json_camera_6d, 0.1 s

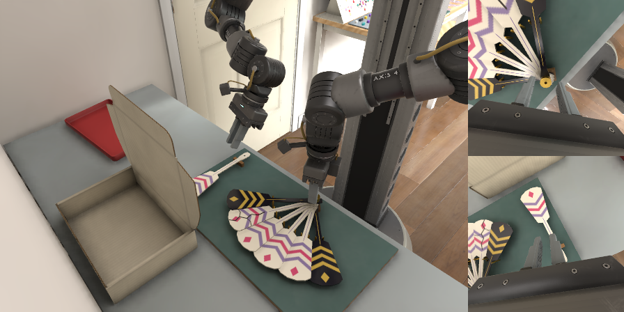R -2 -39 962, -40 82 40, -44 -56 71, 16. L 201 87 864, 5 77 64, 44 -59 67, 42. Base. Camera 705, -5 -76 -64
{"right": {"position": [-0.002, -0.039, 0.962], "rotation": [-0.803, -0.107, -0.586, -0.440, -0.556, 0.705], "gripper": 0.016}, "left": {"position": [0.201, 0.087, 0.864], "rotation": [-0.896, -0.248, 0.369, 0.441, -0.594, 0.672], "gripper": 0.042}, "base": [0.000, 0.000, 0.000]}

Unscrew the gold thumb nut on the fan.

{"right": {"position": [-0.002, -0.039, 0.962], "rotation": [-0.803, -0.108, -0.586, -0.440, -0.556, 0.705], "gripper": 0.016}, "left": {"position": [0.202, 0.097, 0.872], "rotation": [-0.896, -0.249, 0.368, 0.441, -0.593, 0.674], "gripper": 0.042}, "base": [0.000, 0.000, 0.000]}
